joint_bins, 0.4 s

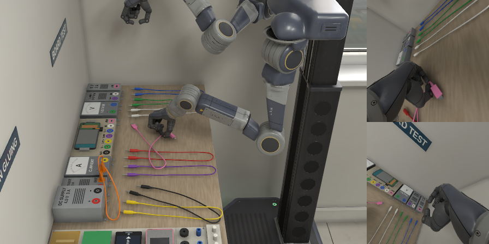R joints -51 88 51 93 -66 -98 -30, 537 -117 340, 0 0 -100, 100 0 0, 6, tips 17 32 106, 18 62 108, 6 43 74, -10 40 66, -21 39 60. L joints 25 6 -37 105 20 -73 -47, 454 91 -2, 21 14 -97, -56 83 0, 0, tips 17 -38 107, 19 -54 108, 7 -44 73, -10 -40 65, -21 -39 58. Torso joints 614. Base. Camera 422 1518 999, -3 -83 -55, -100 3 1

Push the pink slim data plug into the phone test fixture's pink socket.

128 128 128 128 128 128 128 16 128 128 128 128 128 128 128 128 128 128 128 128 128 128 128 128 128 128 128 128 128 128 18 128 134 128 127 121 128 128 128 128 129 128 129 128 128 128 128 128 128 128
